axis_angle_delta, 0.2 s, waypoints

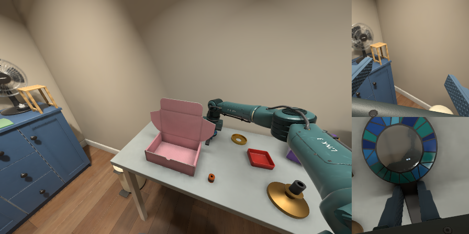R 594 -347 14, 2 1 -100, -57 -82 -2, 21. L 405 437 438, 99 7 -9, 4 -96 -29, 110. Base. Head -14 31. Camera 116 -22 479, 83 -21 -52, -25 -97 0

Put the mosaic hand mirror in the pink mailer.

right position: 0.0 0.0 4.0; rotation: 0.57 -0.77 0.27 0.1; gripper: 0.0
left position: 0.0 0.0 0.0
base: 0.0 0.0 0.0
